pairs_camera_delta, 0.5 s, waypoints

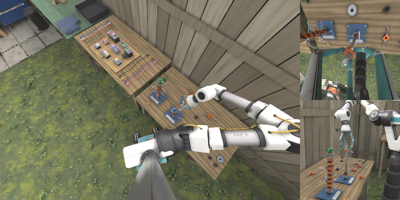R 249 58 918, -25 32 91, 21 94 -27, 34, tips 0 -25 198, 19 11 198, -20 11 199. Base. Camera 1164, 0 -36 -93

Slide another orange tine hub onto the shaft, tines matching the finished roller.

position x=+2 y=+46 z=+117 rotation rx=+0.6 ry=-3.4 rz=+1.2 grip=-15 thumb thumb_x=+0 thumb_y=+8 thumb_z=-2 index index_x=-11 index_y=-6 index_z=-4 middle middle_x=+11 middle_y=-8 middle_z=-4 | base forward=+0 left=+0 turn_left=+0.0
